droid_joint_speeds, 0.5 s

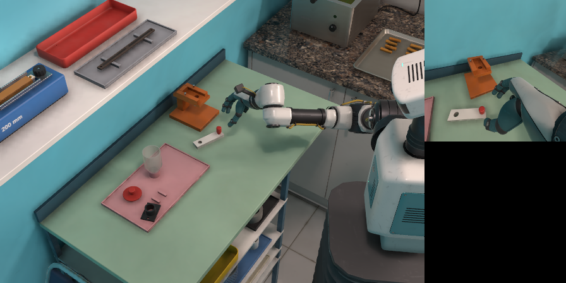R joints -2 48 116 11 -78 102, 471 -468 994, 50 15 -85, 30 -95 1, 55, tips 15 11 124, 24 82 125, 6 82 125, -10 41 66, -22 39 60. Torso joints 389. Base. Camera 333 899 2244, 10 -70 -71, -99 -12 -2

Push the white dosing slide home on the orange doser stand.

[0.20, -0.39, -0.27, -0.23, 0.07, -0.30, 0.59, -0.002, 0.018, 0.000, 0.000, -0.020, 0.001, 0.000, -0.016, 0.000, 0.000, 0.000, 0.000, 0.000, 0.000, 0.000, 0.000, 0.000, 0.000, 0.000]
